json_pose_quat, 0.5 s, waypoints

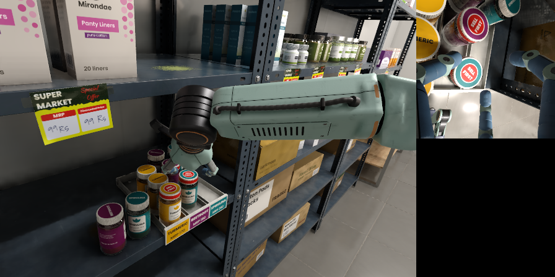R 539 123 996, 59 -37 -72, -16 -92 35, 69, tips 0 -42 146, 37 21 146, -37 21 146. Base. Camera 104 416 1295, 72 -57 -40, -59 -80 8
{"arm": {"position": [0.539, 0.123, 0.996], "rotation": [0.193, 0.927, -0.020, 0.320], "gripper": 0.069, "thumb": [0.000, -0.042, 0.146], "index": [0.037, 0.021, 0.146], "middle": [-0.037, 0.021, 0.146]}, "base": [0.000, 0.000, 0.000]}

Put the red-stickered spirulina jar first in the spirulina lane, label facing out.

{"arm": {"position": [0.544, 0.121, 0.976], "rotation": [0.193, 0.927, -0.019, 0.320], "index": [0.036, 0.021, 0.146]}}
